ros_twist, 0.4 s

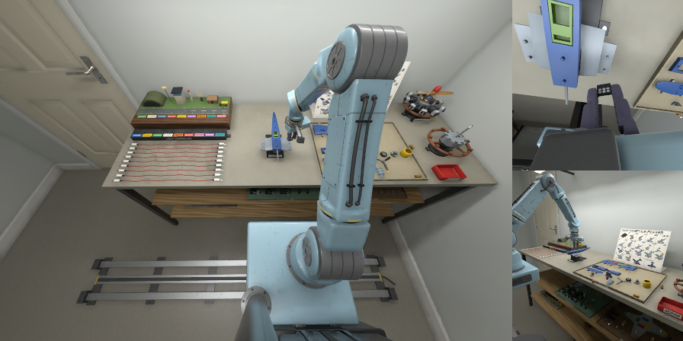R 549 25 138, 0 0 -100, 39 -92 0, 18. Base. Camera 9 184 722, 53 0 -85, -1 -100 0

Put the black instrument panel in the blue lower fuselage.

twist: {linear: {x: 0.083, y: 0.109, z: -0.005}, angular: {x: 0.00, y: 0.00, z: -0.72}}
gripper: {position: 0.000}
cmd_vel: {linear: {x: 0.000, y: 0.000}, angular: {z: 0.000}}
